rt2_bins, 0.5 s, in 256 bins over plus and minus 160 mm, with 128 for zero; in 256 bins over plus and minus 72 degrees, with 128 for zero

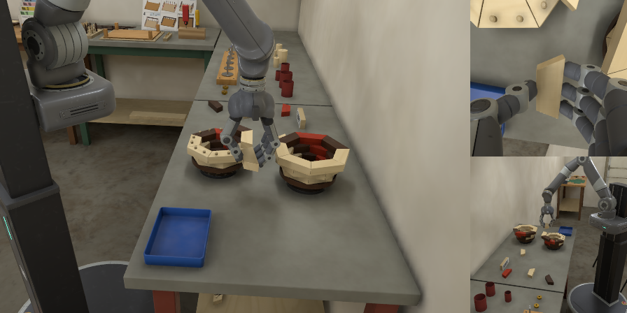R 351 -398 142, 0 0 -100, 82 -58 0, 28, tips 0 -26 175, 30 25 178, 0 25 178, -30 25 178. Base. Camera -254 -986 610, 60 63 -49, 74 -67 3

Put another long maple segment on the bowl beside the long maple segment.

0 144 172 137 128 129 55 234 128 128 128 128 128 128 128 128 128 128 128 128 128 128 128
